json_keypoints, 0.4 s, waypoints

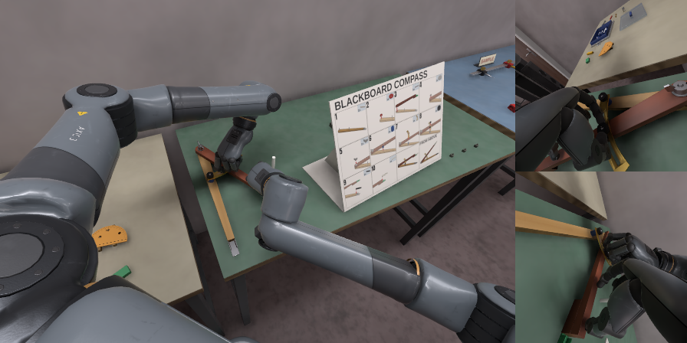R 496 170 49, 53 -13 -84, 36 93 7, 35, tips 17 11 124, 27 82 125, 6 44 75, -13 40 67. L 526 310 35, 1 0 -100, 99 -11 1, 5, tips 17 -29 108, 25 -58 109, 6 -45 63, -14 -42 57. Base. Head 25 49. Camera 118 32 569, 60 28 -75, 42 -91 0
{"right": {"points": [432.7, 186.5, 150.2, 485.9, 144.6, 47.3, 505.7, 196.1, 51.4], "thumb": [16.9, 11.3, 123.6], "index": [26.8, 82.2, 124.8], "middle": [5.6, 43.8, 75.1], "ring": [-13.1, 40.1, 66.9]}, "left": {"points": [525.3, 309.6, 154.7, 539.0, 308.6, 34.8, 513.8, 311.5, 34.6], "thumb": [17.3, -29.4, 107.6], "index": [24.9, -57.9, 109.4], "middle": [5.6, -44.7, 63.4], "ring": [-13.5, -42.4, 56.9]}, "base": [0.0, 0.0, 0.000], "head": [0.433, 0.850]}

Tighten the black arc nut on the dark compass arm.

{"right": {"points": [436.2, 184.4, 139.0, 488.5, 143.2, 35.7, 508.0, 192.8, 39.6], "thumb": [23.9, 10.9, 123.6], "index": [26.8, 79.7, 125.3], "middle": [5.6, 44.4, 75.0], "ring": [-13.1, 40.0, 67.2]}, "left": {"points": [526.4, 311.4, 151.6, 541.2, 310.2, 31.7, 513.9, 313.4, 31.5], "thumb": [17.5, -27.3, 107.6], "index": [24.9, -58.9, 109.4], "middle": [5.6, -44.8, 63.3], "ring": [-13.3, -41.7, 57.5]}}
